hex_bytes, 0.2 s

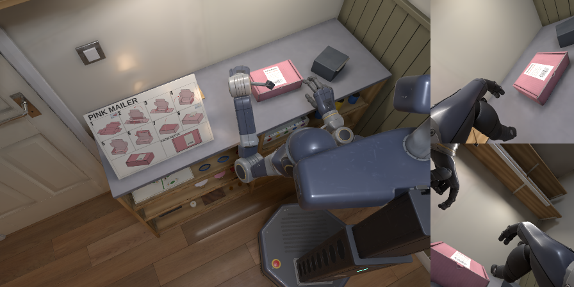R 330 975 763, -33 41 85, -15 -91 38, 52, tips 15 14 124, 24 81 126, 6 81 125, -10 40 66, -21 39 59. L 73 956 774, 1 98 18, -7 18 -98, 73, tips 15 -2 125, 23 -90 126, 6 -91 125, -10 -40 66, -22 -39 60. Base. Camera 1961, -4 88 47, 100 4 0

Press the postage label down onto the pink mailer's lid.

7FB8607727B07FB7FA21F8007B58028018458028008458018008008008008008008619457348008008003C9800800800800800800800800800800800800800800800800800800
